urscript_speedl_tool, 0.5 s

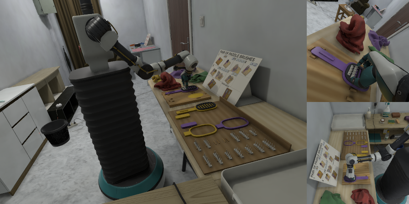R 176 464 1205, 1 100 0, -19 0 98, 26, tips 16 19 124, 14 74 125, 7 45 62, -10 43 56, -22 41 51. Base. Camera 525, -6 42 90, 99 14 0

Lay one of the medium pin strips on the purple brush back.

speedl(in_tool([-0.002, -0.001, 0.006, 0.00, 0.00, 0.00]), a=5)
rq_move(226)
set_thumb([0.000, 0.000, 0.000])
set_index([0.000, 0.000, 0.000])
set_middle([0.000, 0.000, 0.000])
set_ring([0.000, 0.000, 0.000])
set_little([0.000, 0.000, 0.000])
set_base([0.000, 0.000, 0.000])
